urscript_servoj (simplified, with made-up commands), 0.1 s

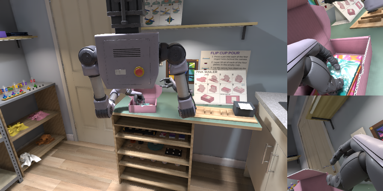R joints 1 13 82 -55 58 125, 489 -151 1027, 15 98 -16, 78 -2 62, 11, tips 15 28 124, 22 65 125, 5 43 73, -11 40 65, -27 38 58. L joints 1 -3 97 -139 76 133, 422 13 873, -8 -30 -95, -66 73 -18, 9, tips 15 -30 124, 22 -63 125, 5 -44 74, -11 -41 66, -27 -37 59. Torso joints 741. Base. Camera -882 -158 1448, 93 11 -36, 10 -99 -4
right: servoj([0.0226, 0.2306, 1.4284, -0.9630, 1.0088, 2.1815])
right: rq_move(225)
right: set_thumb([0.015, 0.028, 0.124])
right: set_index([0.022, 0.065, 0.125])
right: set_middle([0.005, 0.043, 0.073])
right: set_ring([-0.011, 0.040, 0.065])
right: set_little([-0.027, 0.038, 0.058])
left: servoj([0.0159, -0.0609, 1.6897, -2.4225, 1.3342, 2.3222])
left: rq_move(232)
left: set_thumb([0.015, -0.030, 0.124])
left: set_index([0.022, -0.063, 0.125])
left: set_middle([0.005, -0.044, 0.074])
left: set_ring([-0.011, -0.041, 0.066])
left: set_little([-0.027, -0.037, 0.059])
set_torso([0.741])
set_base([0.000, 0.000, 0.0000])

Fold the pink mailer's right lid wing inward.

right: servoj([-0.0102, 0.2509, 1.4493, -0.9780, 0.9390, 2.3274])
right: rq_move(207)
right: set_thumb([0.015, 0.023, 0.125])
right: set_index([0.023, 0.069, 0.126])
right: set_middle([0.005, 0.043, 0.075])
right: set_ring([-0.011, 0.040, 0.067])
right: set_little([-0.027, 0.038, 0.060])
left: servoj([0.0072, -0.0582, 1.6748, -2.4173, 1.3184, 2.3059])
left: rq_move(202)
left: set_thumb([0.010, -0.019, 0.126])
left: set_index([0.022, -0.064, 0.125])
left: set_little([-0.027, -0.037, 0.060])
